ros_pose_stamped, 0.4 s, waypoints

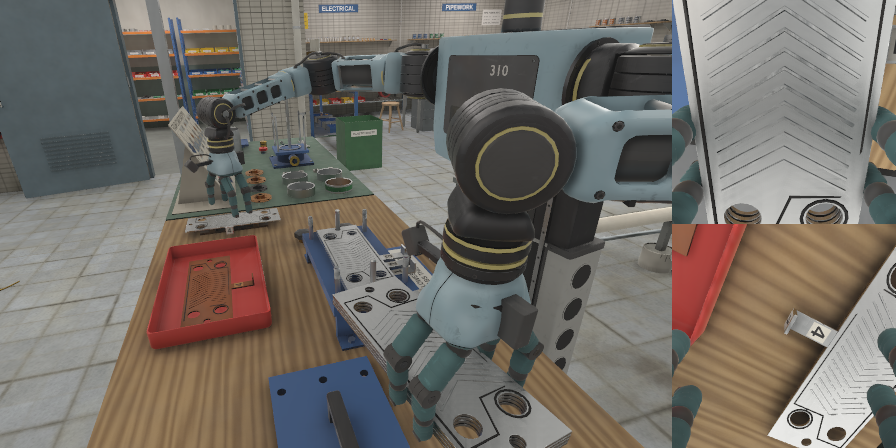R 508 -409 948, 1 0 -100, 31 -95 0, 104, tips 19 -60 131, 19 60 131, -19 59 131, -19 -59 132. L 441 332 1009, 0 -6 -100, -100 1 0, 83, tips 19 49 131, 19 -50 132, -19 -50 132, -19 50 132. Base. Camera 643 525 1291, -38 -83 -41, -90 43 -3
right_pose: {position: {x: 0.5078, y: -0.4089, z: 0.9481}, orientation: {x: 0.988, y: 0.155, z: 0.003, w: 0.001}}
right_gripper: {position: 0.1035}
right_thumb: {thumb_x: 0.0189, thumb_y: -0.0598, thumb_z: 0.1311}
right_index: {index_x: 0.0186, index_y: 0.0599, index_z: 0.1314}
right_middle: {middle_x: -0.0186, middle_y: 0.0593, middle_z: 0.1313}
right_ring: {ring_x: -0.0186, ring_y: -0.0593, ring_z: 0.1315}
left_pose: {position: {x: 0.4414, y: 0.3322, z: 1.0094}, orientation: {x: 0.705, y: -0.709, z: 0.020, w: 0.022}}
left_gripper: {position: 0.0830}
left_thumb: {thumb_x: 0.0190, thumb_y: 0.0494, thumb_z: 0.1308}
left_index: {index_x: 0.0186, index_y: -0.0499, index_z: 0.1317}
left_middle: {middle_x: -0.0186, middle_y: -0.0497, middle_z: 0.1317}
left_ring: {ring_x: -0.0186, ring_y: 0.0496, ring_z: 0.1315}
base: {forward: 0.0000, left: 0.0000, turn_left: 0.000}

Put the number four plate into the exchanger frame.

right_pose: {position: {x: 0.4647, y: -0.4934, z: 0.9477}, orientation: {x: 0.996, y: -0.091, z: 0.001, w: 0.003}}
right_gripper: {position: 0.1032}
right_index: {index_x: 0.0186, index_y: 0.0598, index_z: 0.1314}
right_middle: {middle_x: -0.0186, middle_y: 0.0592, middle_z: 0.1314}
right_ring: {ring_x: -0.0186, ring_y: -0.0592, ring_z: 0.1316}
left_pose: {position: {x: 0.4411, y: 0.3313, z: 1.0117}, orientation: {x: 0.704, y: -0.709, z: 0.022, w: 0.025}}
left_gripper: {position: 0.0682}
left_thumb: {thumb_x: 0.0189, thumb_y: 0.0202, thumb_z: 0.1287}
left_index: {index_x: 0.0186, index_y: -0.0061, index_z: 0.1254}
left_middle: {middle_x: -0.0186, middle_y: -0.0061, middle_z: 0.1255}
left_ring: {ring_x: -0.0186, ring_y: 0.0057, ring_z: 0.1249}
base: {forward: 0.0000, left: 0.0001, turn_left: 0.000}
